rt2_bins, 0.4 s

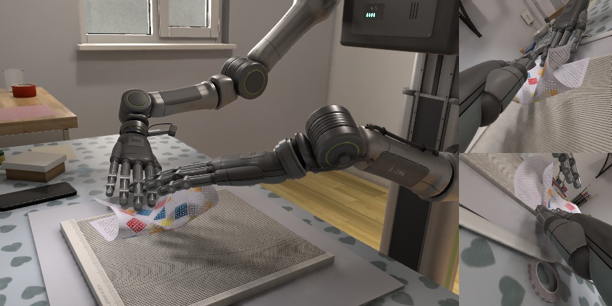R 754 -48 721, 19 22 -96, 13 96 25, 34, tips 62 125 88, 32 171 115, 5 182 122, -21 172 116, -47 144 105. L 676 194 785, 30 -17 -94, -75 57 -35, 34, tips 66 -123 89, 31 -167 120, 5 -183 121, -21 -172 116, -47 -146 101. Camera 928 766 1106, -41 -86 -30, -90 43 3

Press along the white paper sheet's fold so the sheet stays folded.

0 128 128 128 128 128 128 187 128 128 128 128 128 128 127 129 127 128 128 128 128 128 128 131 121 94 118 120 127 179 128 128 128 128 128 128 128 128 128 128 128 128 128 128 128
